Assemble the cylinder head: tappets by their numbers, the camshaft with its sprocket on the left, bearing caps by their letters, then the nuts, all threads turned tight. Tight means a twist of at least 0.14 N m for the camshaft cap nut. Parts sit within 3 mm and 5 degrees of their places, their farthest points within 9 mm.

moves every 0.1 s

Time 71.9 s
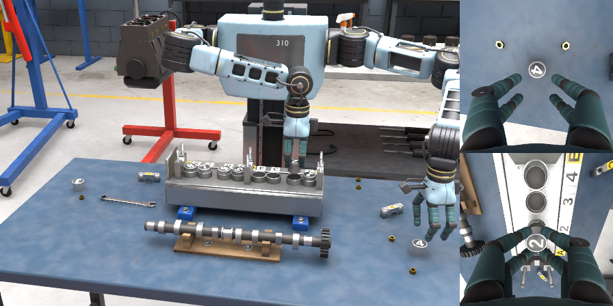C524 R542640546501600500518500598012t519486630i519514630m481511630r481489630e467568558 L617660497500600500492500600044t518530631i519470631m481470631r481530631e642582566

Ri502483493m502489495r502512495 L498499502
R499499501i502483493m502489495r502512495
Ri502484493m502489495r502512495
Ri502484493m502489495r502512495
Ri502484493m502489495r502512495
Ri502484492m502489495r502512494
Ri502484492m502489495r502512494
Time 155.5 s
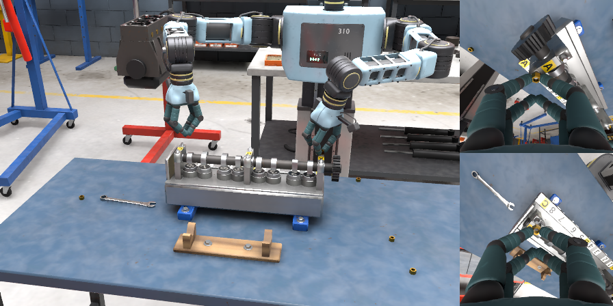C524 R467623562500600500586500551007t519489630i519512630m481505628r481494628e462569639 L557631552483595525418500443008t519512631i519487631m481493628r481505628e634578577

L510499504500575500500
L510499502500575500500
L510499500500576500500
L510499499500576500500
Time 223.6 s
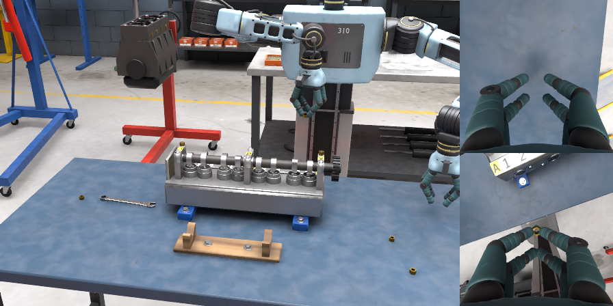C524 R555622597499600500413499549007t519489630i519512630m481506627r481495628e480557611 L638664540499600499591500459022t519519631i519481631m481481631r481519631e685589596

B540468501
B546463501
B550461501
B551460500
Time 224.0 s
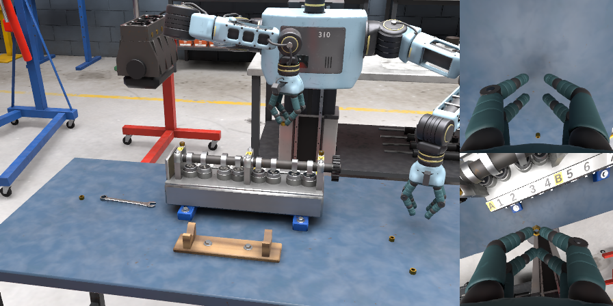C524 R536623581500600501413500549007t519489630i519512630m481506627r481495628e462557596 L620665524500600500591500459022t519519631i519481631m481481631r481518631e668589581

B550461500
B545464500
B539469501
B530476501
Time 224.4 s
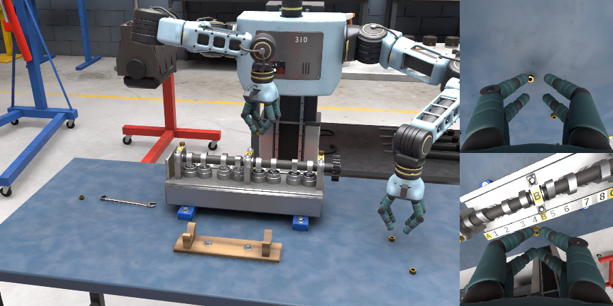C524 R518623565500600501413500549007t519489630i519512630m481506627r481495628e444557580 L601665508500600500591500459022t519519631i519481631m481481631r481518631e650589565

B520484500
hold
hold
hold
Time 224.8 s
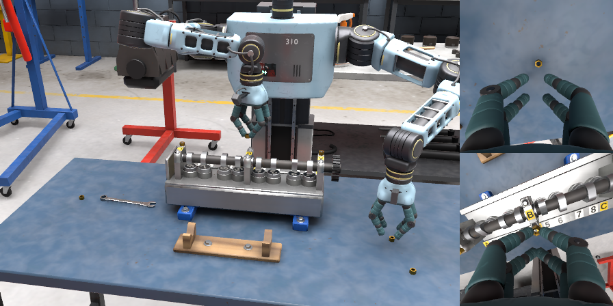C524 R513623561500600501413500549007t519489630i519512630m481506627r481495628e439556576 L596664504500600500591500459022t519519631i519481631m481481631r481518631e645589561

B501499500
R499501499 L499500500
R498501499 L498500500
R500500502 L500499503
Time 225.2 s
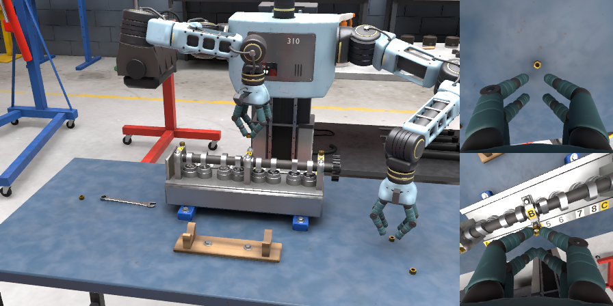C524 R513623560500600501413500549007t519489630i519512630m481506627r481495628e439557575 L597665503500600500591500459022t519519631i519481631m481481631r481518631e645589561

R504498506 L505499506
R504498506 L506499507500499500500
R503499504500499500500 L505500505
R502500503 L502500504
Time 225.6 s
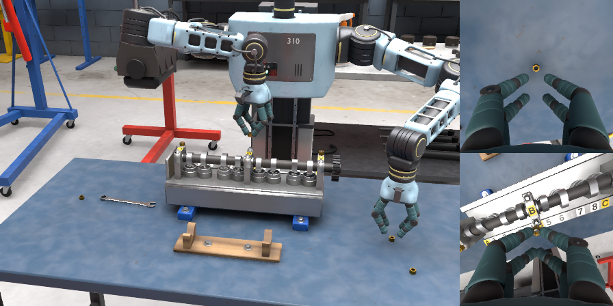C524 R515622562500600500413500549007t519489630i519512630m481506627r481495628e440556575 L598665505500600500592500460022t519519631i519481631m481481631r481519631e646589562

R501500502
hold
hold
hold
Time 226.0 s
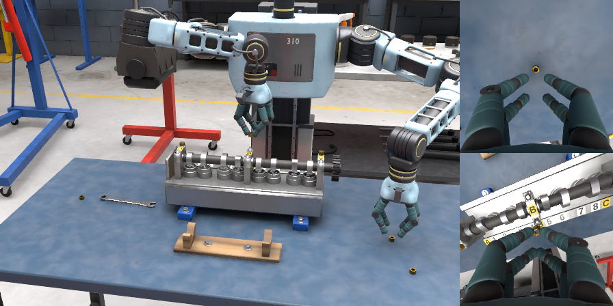C524 R515622562500600501412499548007t519489630i519512630m481506627r481495628e441556574 L599665505500600500592500460022t519519631i519481631m481481631r481518631e646589562

L500499501
L500499501
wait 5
R500500502
hold
hold
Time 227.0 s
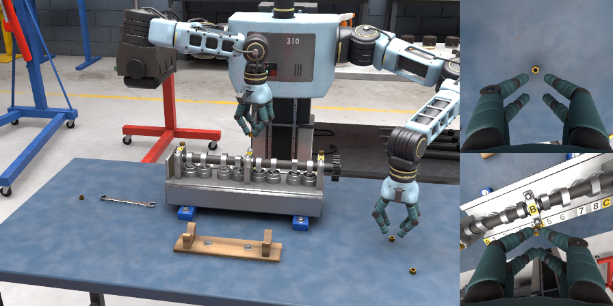C524 R515623562500600501412500548007t519489630i519512630m481506627r481495628e441556574 L599665506500600500592500460022t519519631i519481631m481481631r481518631e646589562

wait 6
R498503500 L499504501
R497507500 L499509501
R497510500 L498514501
R497512501 L498515501
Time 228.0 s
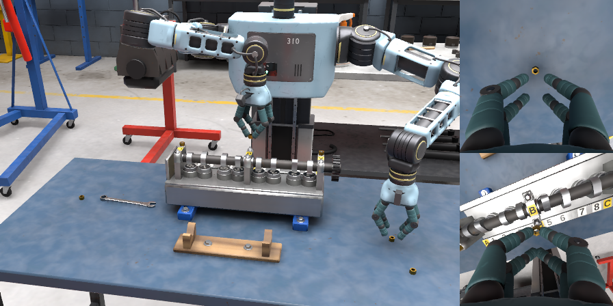C524 R515624562500600501412500548007t519489630i519512630m481506627r481495628e440557574 L599667505500600500592500460022t519519631i519481631m481481631r481518631e646589562

R498512501 L498516502
R499512501 L499515502
R499511501 L499513501
R499511501 L499511501
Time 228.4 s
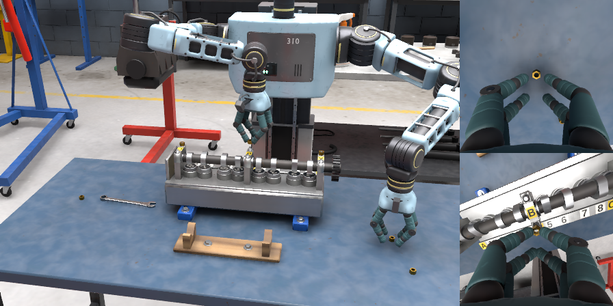C524 R514628562500600501412500548007t519489630i519512630m481506627r481495628e440559574 L598672506500600500592500460022t519519631i519481631m481481631r481519631e645591561

R499509501 L499509501
R499508501 L499506501
R500506501 L499503501
hold
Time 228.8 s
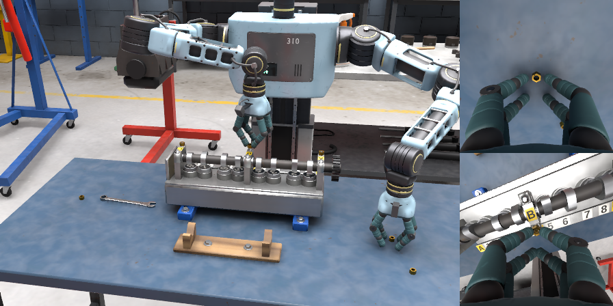C524 R514631562500600501412499548007t519489630i519512630m481506627r481495628e440561573 L598674506500600500592500460022t519519631i519481631m481481631r481518631e644592561

hold
R499501501
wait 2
L500501501t500495500i500505500m500504500r500495500
hold
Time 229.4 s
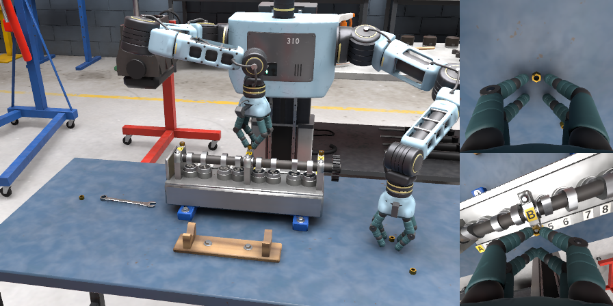C524 R514631562500600501412500548007t519489630i519512630m481506627r481495628e441561573 L598674506500600500592500460022t519519631i519481631m481481631r481518631e644592561

L499502501t500495500i500505500m500504500
Lt500495500i500505500m500504500r500495500
Lm500504500
Lt500495498i500509497m500508497r500492497
